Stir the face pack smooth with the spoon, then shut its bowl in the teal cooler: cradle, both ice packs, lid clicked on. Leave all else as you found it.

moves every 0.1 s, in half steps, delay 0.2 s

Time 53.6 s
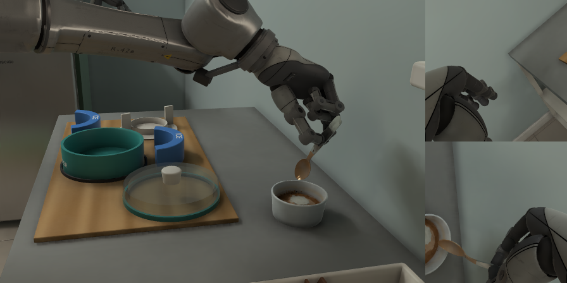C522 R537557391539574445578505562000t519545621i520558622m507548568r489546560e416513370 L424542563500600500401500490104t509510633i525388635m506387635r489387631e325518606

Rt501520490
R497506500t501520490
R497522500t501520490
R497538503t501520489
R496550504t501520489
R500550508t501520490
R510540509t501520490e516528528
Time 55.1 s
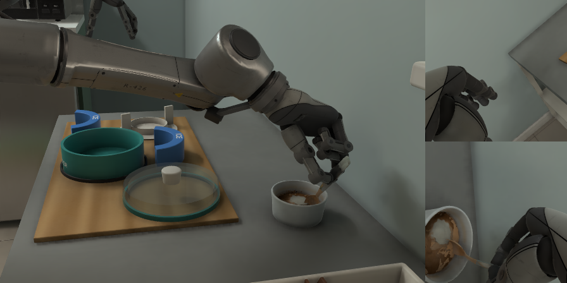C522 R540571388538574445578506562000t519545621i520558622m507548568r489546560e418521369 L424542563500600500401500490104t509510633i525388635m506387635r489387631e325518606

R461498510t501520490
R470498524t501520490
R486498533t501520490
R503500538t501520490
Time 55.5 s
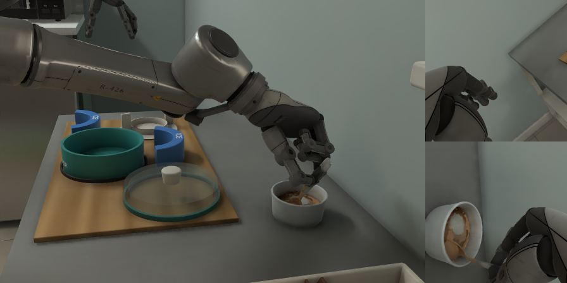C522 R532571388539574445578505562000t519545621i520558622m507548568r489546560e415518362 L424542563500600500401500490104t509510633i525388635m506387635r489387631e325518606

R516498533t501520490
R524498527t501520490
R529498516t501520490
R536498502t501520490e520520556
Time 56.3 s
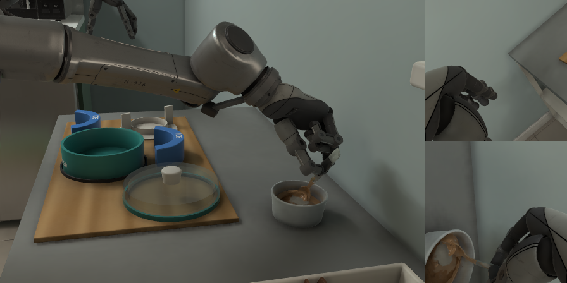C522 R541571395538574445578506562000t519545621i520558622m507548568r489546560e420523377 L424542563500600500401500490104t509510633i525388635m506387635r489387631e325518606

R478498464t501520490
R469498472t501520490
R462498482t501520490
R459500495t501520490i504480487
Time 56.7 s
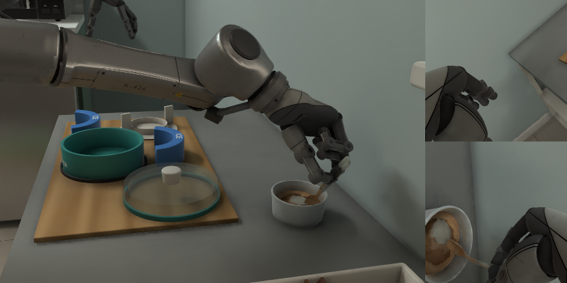C522 R540571388539574445578506562000t519546621i520558622m507548568r489546560e418521369 L424542563500600500401500490104t509510633i525388635m506387635r489387631e325518606

R462498509t501520490
R470498524t501520490
R485498535t501520489
R502500537t501520489
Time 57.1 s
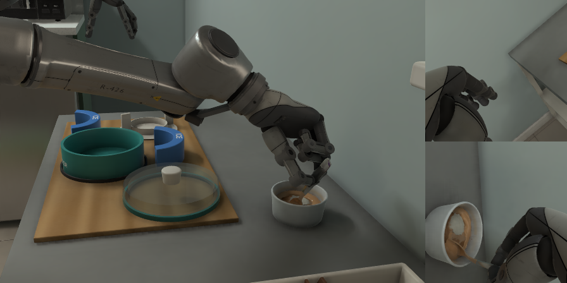C522 R532571388539574445578505562000t519545622i520558622m507548568r489546560e415518362 L424542563500600500401500490104t509510633i525388635m506387635r489387631e325518606

R516498533t501521489
R524498527t500521489
R531498517t500520489
R536498502t500520489
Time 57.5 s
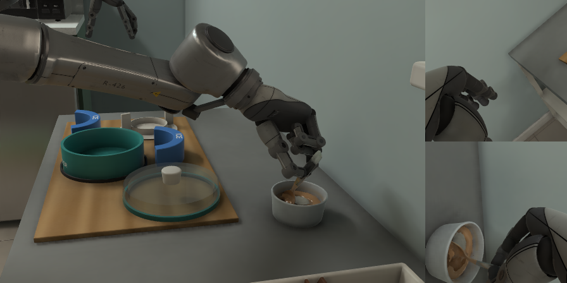C522 R534571395538574445578506562000t519545621i520558622m507548568r489546560e418519369 L424542563500600500401500490104t509510633i525388635m506387635r489387631e326518606

R533498487t500520489
R525498472t500521489e510514533
R511498461t500521489e503508508
R494494459t500521489
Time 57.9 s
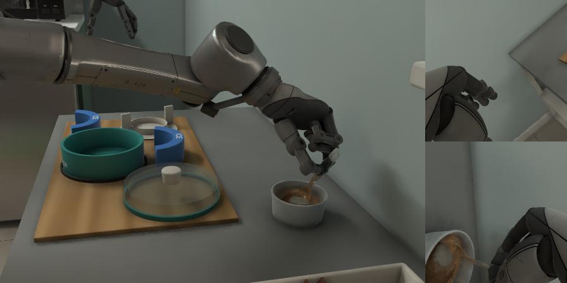C522 R541571395538574445578506562000t519545621i520558622m507548568r489546560e420523377 L424542563500600500401500490104t509510633i525388635m506387635r489387631e325518606

R477500463t500520489
R469498472t500520489
R462498482t500520489
R459498495t500521489
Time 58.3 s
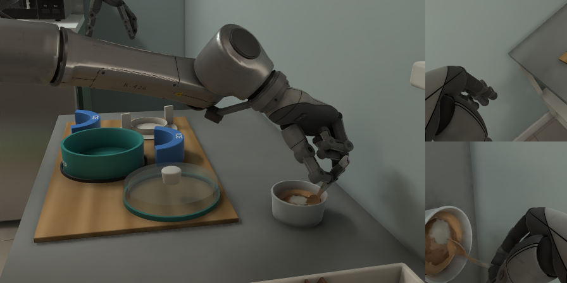C522 R540571388538574445578506562000t519545621i520558622m507548568r489546560e418521369 L424542563500600500401500490104t509510633i525388635m506387635r489387631e325518606

R462500509t500521489
R472500526t500520489
R485498535t500520489
R502498537t500520489
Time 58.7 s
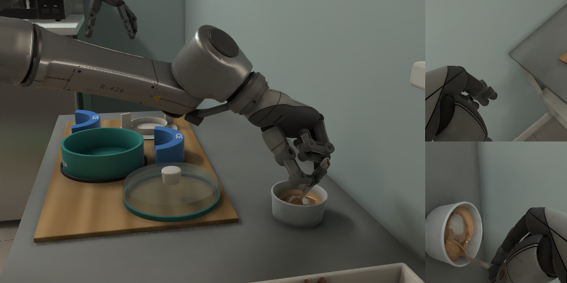C522 R532571388539574445578505562000t519545621i520558622m507548568r489546560e415518362 L424542563500600500401500490104t509510633i525388635m506387635r489387631e325518606

R516498533t500521489
R524498527t500521489
R529498516t500520489e520514553
R534498501t500520489e521520554
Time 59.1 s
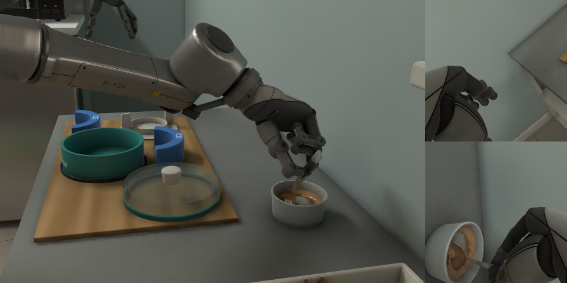C522 R534571395538574445578506562000t519545621i520558622m507548568r489546560e418519369 L424542563500600500401500490104t509510633i525388635m506387635r489387631e326518606

R533496487t500520489e515522546
R525498472t500520489
R512498463t500520489
R494498459t500520489
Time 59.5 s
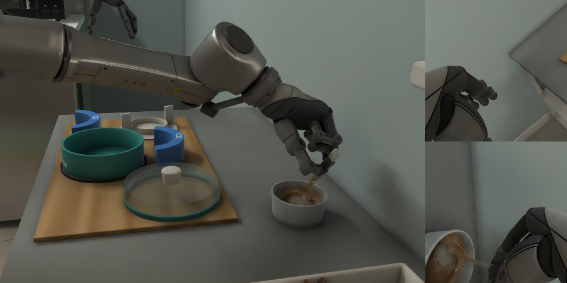C522 R541571395538574445578506562000t519545621i520558622m507548568r489546560e420522377 L424542563500600500401500490104t509510633i525388635m506387635r489387631e326518606

R477498463t500520489
R467498470t500520489
R464498483t500520489
R460500496t500520489
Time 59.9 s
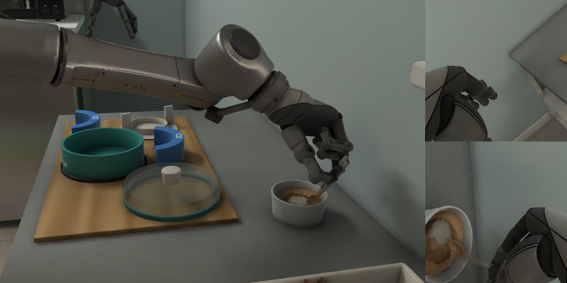C522 R540571388539574445578506562000t519545621i520558622m507548568r489546560e418521369 L424542563500600500401500490104t509510633i525388635m506387635r489387631e325518606

R461500510t500520489
R470498524t500520489
R486498533t500520489
R502498537t500520489e514500535
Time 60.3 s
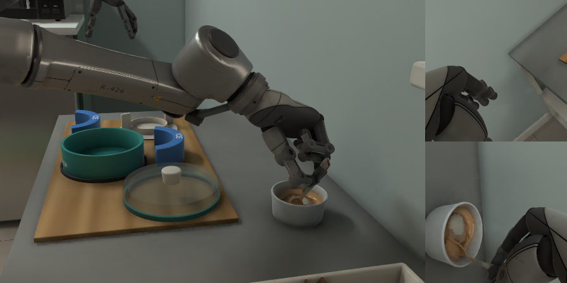C522 R532571388539574445578505562000t519545621i520558622m507548568r489546560e415518362 L424542563500600500401500490104t509510633i525388635m506387635r489387631e325518606

R516498533t500520489
R524498527t500520489
R529498516t500520489
R536498502t499520489
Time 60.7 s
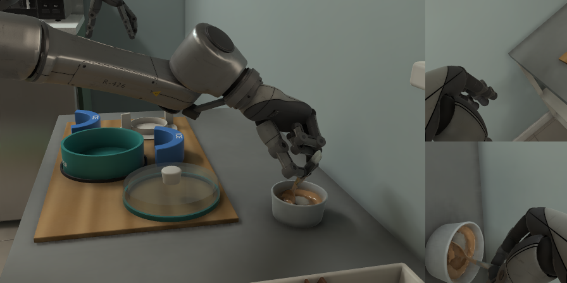C522 R534571395538574444578506562000t519545621i520558622m507548568r489546560e418519369 L424542563500600500401500490104t509510633i525388635m506387635r489387631e326518606

R532498486t499520489
R518498471t499521489
R507498469t499521489
Rt499520489
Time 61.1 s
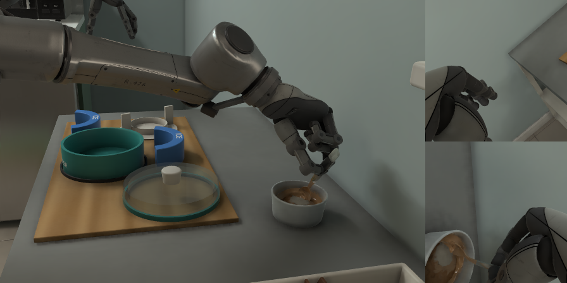C522 R541571395538574445578506562000t519545621i520558622m507548568r489546560e420522376 L424542563500600500401500490104t509510633i525388635m506387635r489387631e326518606

R498498496t499520489i504480486
Rt499520489
Rt499520489
Rt500520490
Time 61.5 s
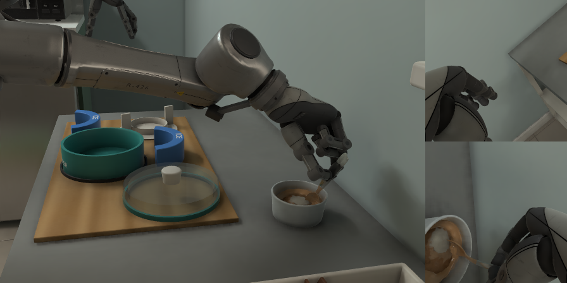C522 R542571392538574445578506562000t519545621i520558622m507548568r489546560e420523375 L424542563500600500401500490104t509510633i525388635m506387635r489387631e325518606

Rt499520490
Rt499520490
Rt499520490
Rt499520490
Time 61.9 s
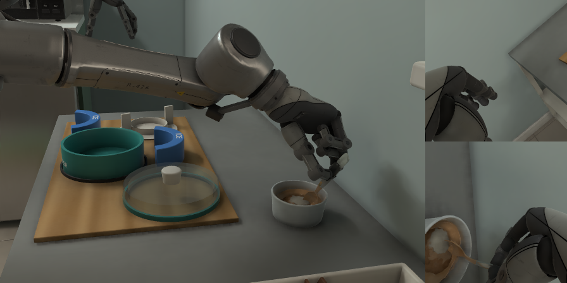C522 R542571392538574445578506562000t519545621i520558622m507548568r489546560e420523375 L424542563500600500401500490104t509510633i525388635m506387635r489387631e325518606

Rt499520490
Rt499520489
Rt499520489
Rt499520489
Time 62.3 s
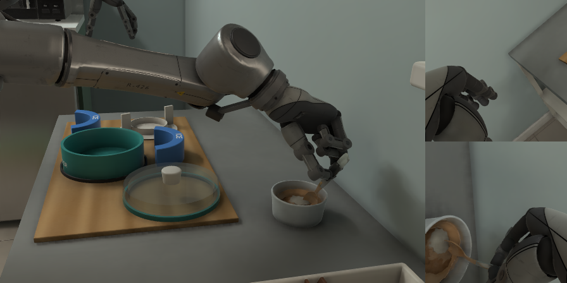C522 R542571392538574445578506562000t519545621i520558622m507548568r489546560e420523375 L424542563500600500401500490104t509510633i525388635m506387635r489387631e325518606

Rt499520490
Rt499520490
Rt499520490
Rt499520490
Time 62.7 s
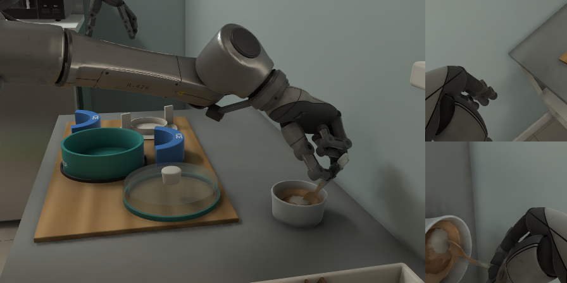C522 R542571392538574445578506562000t519545621i520558622m507548568r489546560e420523375 L424542563500600500401500490104t509510633i525388635m506387635r489387631e325518606

Rt499520490
Rt499520489
Rt499520489
Rt499520489
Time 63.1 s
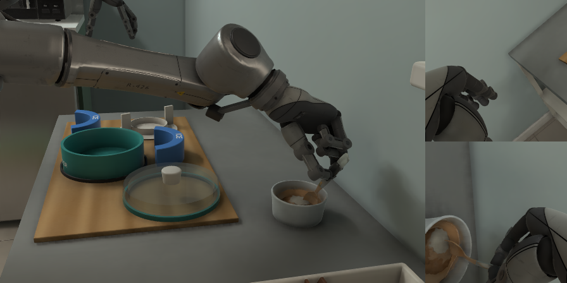C522 R542571392538574445578506562000t519545621i520558622m507548568r489546560e420523375 L424542563500600500401500490104t509510633i525388635m506387635r489387631e325518606

Rt499520490
Rt499520490
Rt499520490
Rt500520490
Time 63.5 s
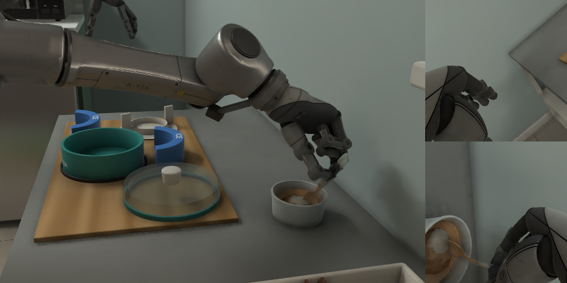C522 R542571392538574445578506562000t519545621i520558622m507548568r489546560e420523375 L424542563500600500401500490104t509510633i525388635m506387635r489387631e325518606

Rt500520490
Rt500520489
Rt500520489
Rt500520489
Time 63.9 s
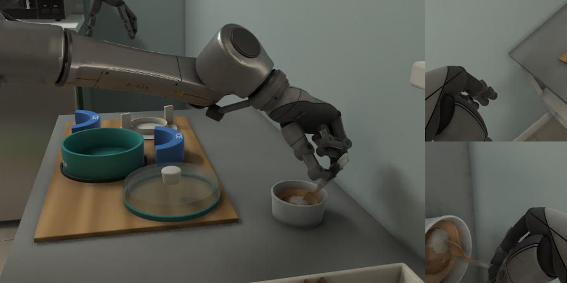C522 R542571392538574445578506562000t519545621i520558622m507548568r489546560e420523375 L424542563500600500401500490104t509510633i525388635m506387635r489387631e325518606

Rt500520490
R495498490t500520490
R492500476t500520490
R484500470t500520490
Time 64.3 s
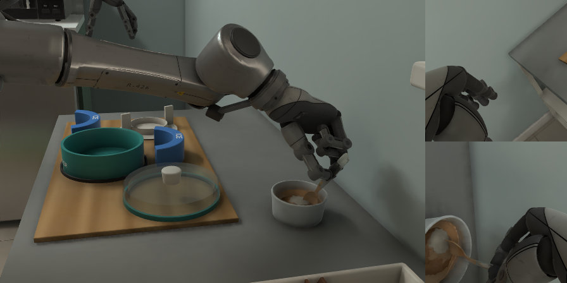C522 R542571392538574445578506562000t519545621i520558622m507548568r489546560e420523375 L424542563500600500401500490104t509510633i525388635m506387635r489387631e325518606

R474500472t500520490
R464498483t500520490e484480461
R459498495t500520489
R462498512t500520489
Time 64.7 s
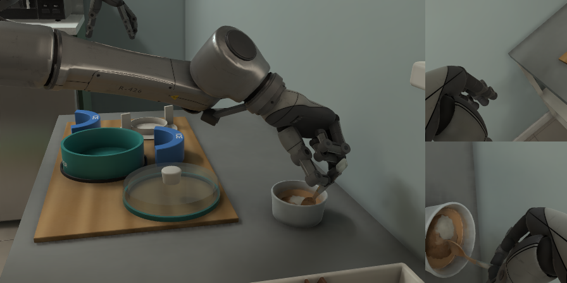C522 R538571387539574444578506562000t519545621i520558622m507548568r489546560e417520366 L424542563500600500401500490104t509510633i525388635m506387635r489387631e325518606

R470500527t500520489
R486498536t500520490
R503498535t500520490
R517498532t500520490
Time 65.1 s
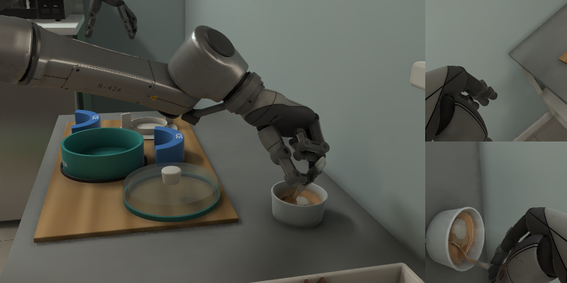C522 R532571390539574444578505562000t519545621i520558622m507548568r489546560e415518363 L424542563500600500401500490104t509510633i525388635m506387635r489387631e326518606

R525498526t500520490
R532498513t500520489
R535498500t500520489
R532498486t500520490
